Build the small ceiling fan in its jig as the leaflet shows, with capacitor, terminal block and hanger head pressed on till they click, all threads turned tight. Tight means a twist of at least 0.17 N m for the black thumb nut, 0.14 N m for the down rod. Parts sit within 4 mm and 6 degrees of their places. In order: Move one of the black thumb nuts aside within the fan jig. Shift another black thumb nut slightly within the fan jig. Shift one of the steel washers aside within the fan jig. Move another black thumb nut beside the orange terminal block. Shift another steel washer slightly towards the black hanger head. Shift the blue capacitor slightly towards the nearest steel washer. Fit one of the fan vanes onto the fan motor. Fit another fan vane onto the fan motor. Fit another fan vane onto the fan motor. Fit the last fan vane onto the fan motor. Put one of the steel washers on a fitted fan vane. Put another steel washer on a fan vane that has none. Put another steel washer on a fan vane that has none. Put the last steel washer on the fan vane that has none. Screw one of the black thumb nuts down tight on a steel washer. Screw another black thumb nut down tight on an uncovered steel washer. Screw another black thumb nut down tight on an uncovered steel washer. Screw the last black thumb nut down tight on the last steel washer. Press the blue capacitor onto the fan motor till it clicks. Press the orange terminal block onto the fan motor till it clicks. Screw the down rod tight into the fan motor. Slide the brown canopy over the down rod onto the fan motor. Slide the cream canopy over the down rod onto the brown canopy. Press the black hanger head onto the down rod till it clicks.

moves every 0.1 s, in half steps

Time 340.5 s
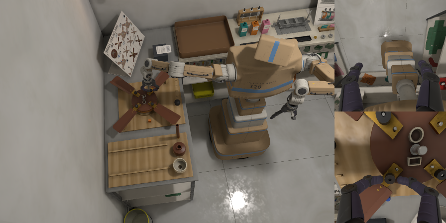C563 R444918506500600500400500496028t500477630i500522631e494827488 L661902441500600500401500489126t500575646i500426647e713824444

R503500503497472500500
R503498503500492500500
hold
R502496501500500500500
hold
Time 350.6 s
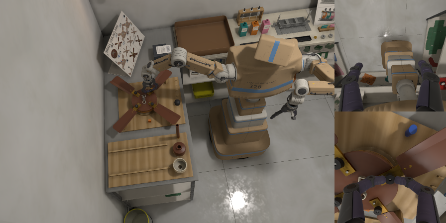C563 R444918506500600500596500528016t500483630i500516631e498818502 L661902441500600500401500489126t500575646i500426647e713824444

R500496503500618500500
R500496503500620500500
R500496503500618500500
R500496503500618500500
R500496503500620500500
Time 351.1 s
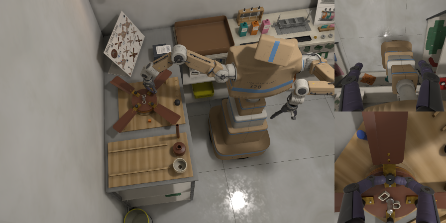C563 R444918506500600500568500427016t500483630i500516631e498820509 L661902441500600500401500489126t500575646i500426647e713824444

R502496501500618500500
R502496501500616500500
R502496501500620500500
R503496503500618500500
R503496503500616500500
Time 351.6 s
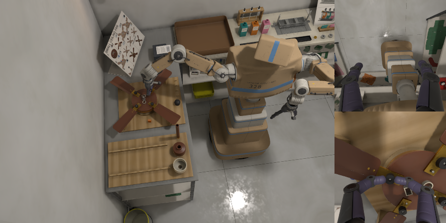C563 R444918506500600500465500406016t500483630i500516631e497825514 L661902441500600500401500489126t500575646i500426647e713824444

R503496503500616500500
R503496503500618500500
R503496503500614500500
R503496503500586500500
R503496503500556500500
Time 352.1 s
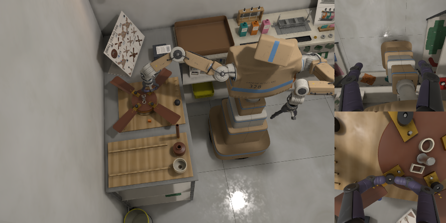C563 R444918506500600500402500478016t500483630i500516631e496831518 L661902441500600500401500489126t500575646i500426647e713824444

R503496503500526500500
hold
hold
R502494501t500511493i500481488
R502494501499496502500t500504498i500493497
R503490503497486500500t500499500i500501500
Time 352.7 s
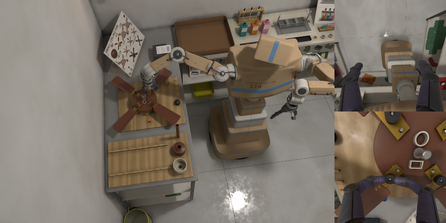C563 R444918506500600500401500489016t500483630i500516631e496832518 L661902441500600500401500489126t500575646i500426647e713824444

R503488503498474499500t500497500i500503500
R502492501500452500500t500495500i500505499
R503496500500428500500t500495500i500505499
R502498501500406500500e505476483
R502498501499392502500t500499500
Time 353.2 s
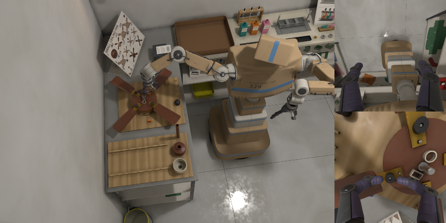C563 R444917506500600500420500440028t500477630i500522630e496827516 L661902441500600500401500489126t500575646i500426647e713824444

R503496503499382502500
R503496503499384502500
R503498503500382500500
R502498501500382500500
R502496501499384502500
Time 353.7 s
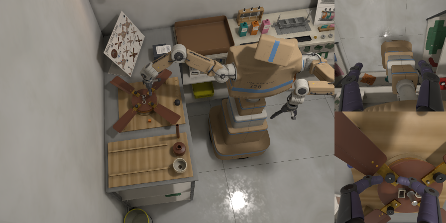C563 R444917506500600500518500402029t500477630i500522630e498822511 L661902441500600500401500489126t500575646i500426647e713824444

R503496503499384502500
R503496503500384500500
R500498503500384500500
R500498503499380502500
R502498501499382502500
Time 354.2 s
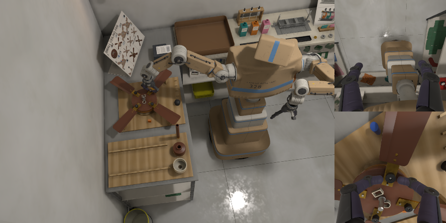C563 R444917506500600500596500471029t500477630i500522630e498818505 L661902441500600500401500489126t500575646i500426647e713824444

R503496503499384502500
R503496503500384500500
R503498503500380500500
R502498501499382502500
R502498501499394502500
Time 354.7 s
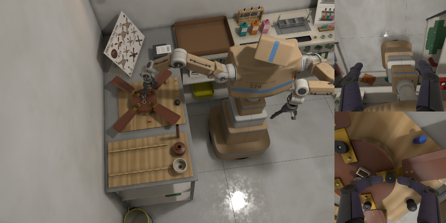C563 R444917506500600500570500572029t500477630i500522630e498818499 L661902441500600500401500489126t500575646i500426647e713824444

R503500503499406502500
R502502504500430500500
R500502503500452500500
R502500501498476499500
R502498501
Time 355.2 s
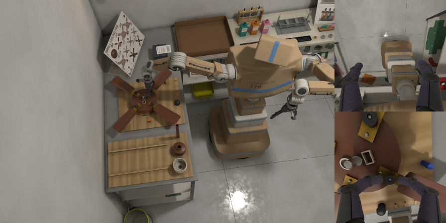C563 R444918506500600500518500598029t500477630i500522630e497819496 L661902441500600500401500489126t500575646i500426647e713824444

R502496501499500502500
hold
hold
R502498501500504500500t500506500i500495500
R502498501500508500500
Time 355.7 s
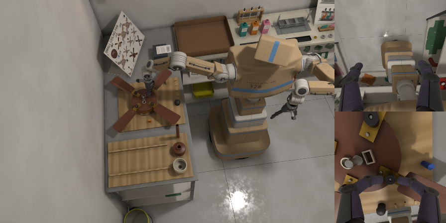C563 R444918506500600500519500598026t500479630i500522630e497819496 L661902441500600500401500489126t500575646i500426647e713824444

R503498503500516500500i500495500
R503496503500526500500t500498500i500498500
R503496503500550500500t500503497i500492496
R502496501500572500500t500510494i500484491
R502498501500594500500t500514492i500478486
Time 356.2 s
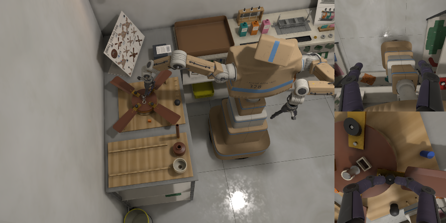C563 R444919506500600500553500585016t500483629i500516629e497819498 L661902441500600500401500489126t500575646i500426647e713824444

R502496501500610500500
R502496501500616500500t500514493i500477487
R502496501500616500500i500477486
R502496501500594500500t500514492
R502498501500572500500
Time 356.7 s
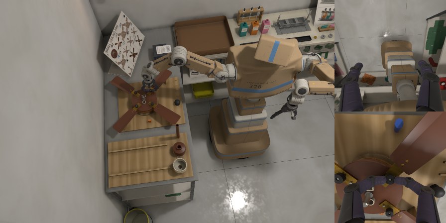C563 R444918506500600500600500503016t500484629i500516630e498818504 L661902441500600500401500489126t500575646i500426647e713824444

R502498501500562500500
R502496501500560500500
R502496501500560500500
R502498501500558500500
R502498501500558500500
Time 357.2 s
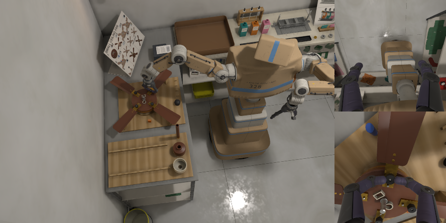C563 R444918506500600500586500449016t500484629i500516630e498819507 L661902441500600500401500489126t500575646i500426647e713824444

R502496501500560500500
R502496501500558500500
R502498501500556500500
R502498501498544499500
R502498501498530499500
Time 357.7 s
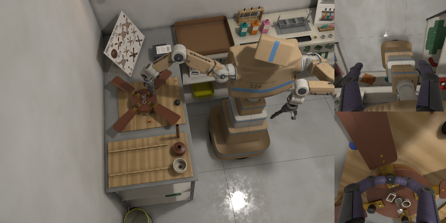C563 R444918506500600500551500414016t500484629i500516630e498821510 L661902441500600500401500489126t500575646i500426647e713824444

R502498501500522500500
R502498501500494500500
hold
hold
hold
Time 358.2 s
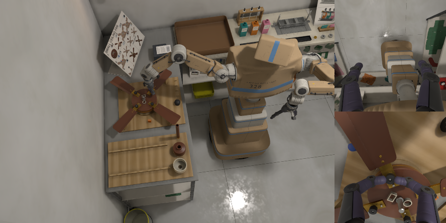C563 R444918506500600500549500413016t500484629i500516630e498821510 L661902441500600500401500489126t500575646i500426647e713824444

hold
R502496501t500509495i500484491
R502494501t500502499i500496498
Rt500498500i500501500
R503490503t500496500i500504500
R503476503t500494500i500506500
R502464504500502500500t500495500i500506500
R502464507500508500500i500504500
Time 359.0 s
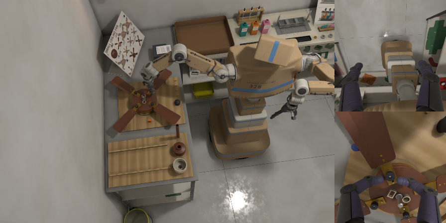C563 R444914506500600500549500413028t500477630i500521630e499819510 L661902441500600500401500489126t500575646i500426647e713824444

R503474518500518500500
R503478542500546500500
R503480566500574500500
R505488579500592500500
R504498583500596500500
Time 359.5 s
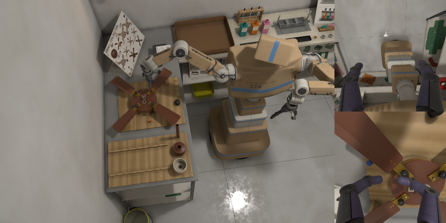C563 R444909519500600500500500400031t500476630i500523630e501819517 L661902441500600500401500489126t500575646i500426647e713824444

R504514581500594500500
R505526576500590500500
R505530555502564501500
R503532530503534500500
R502534513
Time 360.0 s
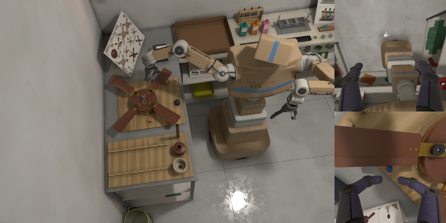C563 R445916535500600499439500421031t500476630i500523630e500828525 L661902442500600500401500489126t500575646i500426647e713824444

R502532504
R502518501
R502506501
hold
hold
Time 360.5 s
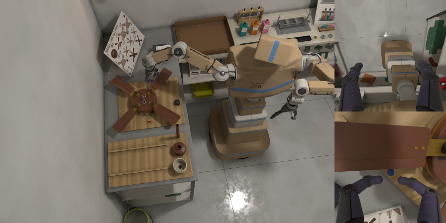C563 R445921535500600500438500421031t500476630i500523630e499831526 L661902441500600500401500489126t500575646i500426647e713824444

R502514501
R503534500
R503538500499502502500
R502530501
R503520503500500500500
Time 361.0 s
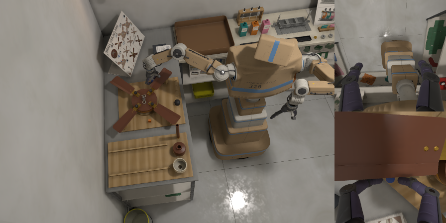C563 R445930535500600500438500422031t500476630i500523630e498836527 L661902441500600500401500489126t500575646i500426647e713824444

R503514503
hold
hold
hold
Rt500506500i500495500
R502498501
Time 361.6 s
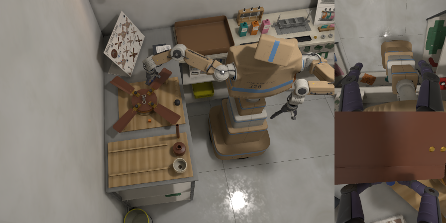C563 R445931535500600500438500422025t500479630i500521630e498838527 L661902441500600500401500489126t500575646i500426647e713824444

Ri500495500
Rt500502500i500495500
Rt500502500i500495500
Rt500497500i500495500
Rt500499500i500499500
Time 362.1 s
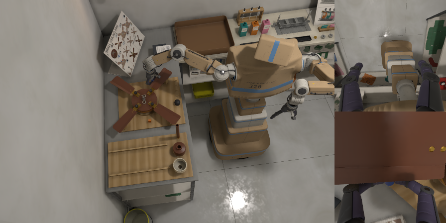C563 R445931535500600500438500422017t500481630i500514631e498838527 L661902441500600500401500489126t500575646i500426647e713824444

Rt500505498i500492496
Rt500512494i500485490
Rt500515492i500479486
Rt500513492
Rt500514493i500478486
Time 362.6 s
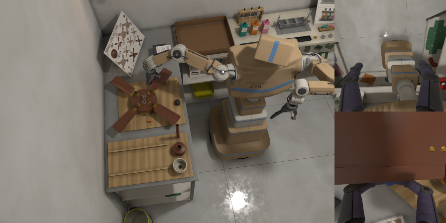C563 R445931535500600500438500422013t500484629i500514630e498838527 L661902441500600500401500489126t500575646i500426647e713824444

hold
hold
Ri500477485
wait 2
R502480501
R502464501
R504448501
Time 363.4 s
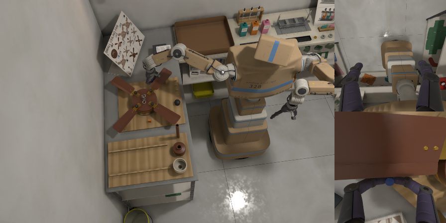C563 R445928535500600500438500422013t500484629i500514630e498835527 L661902441500600500401500489126t500575646i500426647e713824444

R504434501
R503416503
R501410498500496500500
R497422482498478499500
R493442459498456499500
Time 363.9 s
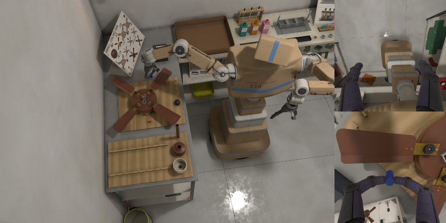C563 R444908533500600500443500418013t500484629i500514630e501823523 L661902441500600500401500489126t500575646i500426647e713824444

R485462432500428500500
R481472412500408500500
R479482405498398499500
R478488404497396500500
R478494401497394500500
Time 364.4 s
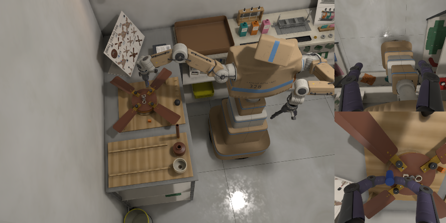C563 R439901510500600500523500403013t500484629i500514630e499818507 L661902441500600500401500489126t500575646i500426647e713824444

R479498402499396502500
R479506405499398502500
R480514408499400502500
R487518438497432500500
R494520468497462500500
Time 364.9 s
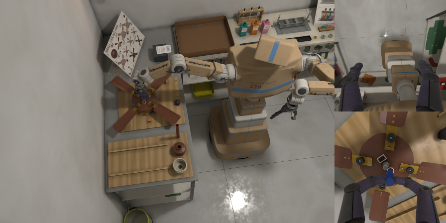C563 R433904486501600501589500455013t500484629i500514630e496821492 L661902441500600500401500489126t500575646i500426647e713824444

R498526490499486502500
R500532500
R502522501
hold
hold
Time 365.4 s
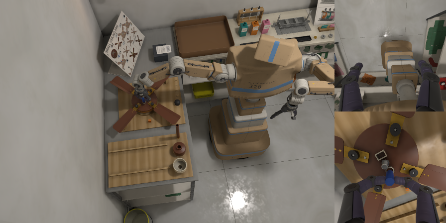C563 R432911484500600500592500460013t500484629i500514630e494825491 L661902441500600500401500489126t500575646i500426647e713824444

R503496503499500502500
hold
hold
hold
R502500504
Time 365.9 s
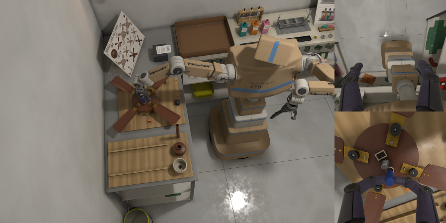C563 R433911484500600500592500460013t500484629i500514630e494824491 L661902441500600500401500489126t500575646i500426647e713824444

R502506504
R502508504
R503508503
R503508503
R503508503
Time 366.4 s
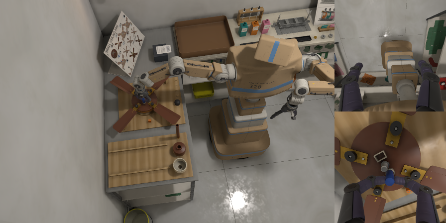C563 R433914485500600500592500460013t500484629i500514630e494826492 L661902441500600500401500489126t500575646i500426647e713824444

R503508503
hold
hold
hold
R502500501
R502506501
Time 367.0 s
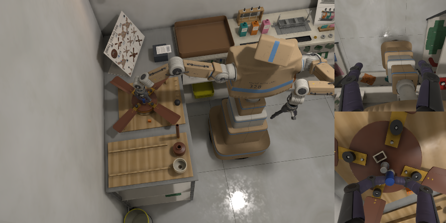C563 R433915485500600500592500460013t500484629i500514630e493827492 L661902441500600500401500489126t500575646i500426647e713824444

R503510503
R503514503
R502516501
hold
R503514503
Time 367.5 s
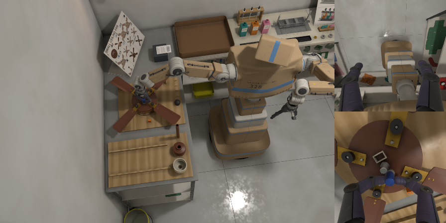C563 R433916485499600500592501460013t500484629i500514629e493828492 L661902441500600500401500489126t500575646i500426647e713824444

R503516503
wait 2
R503506503t500507497i500488495
R503500503t500500501i500499500
R502498501t500498500i500502500
R503496503t500495500i500504500
R503494503t500490500i500509500
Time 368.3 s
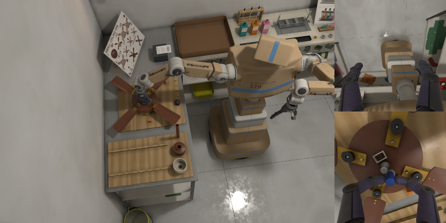C563 R432916485500600500592500460018t500481629i500516629e493827492 L661902441500600500401500489126t500575646i500426647e713824444

R503486503t500492501i500511501
R504468501t500496501i500507501
R513452501500496500500
R550464491500480500500
R595486479500462500500
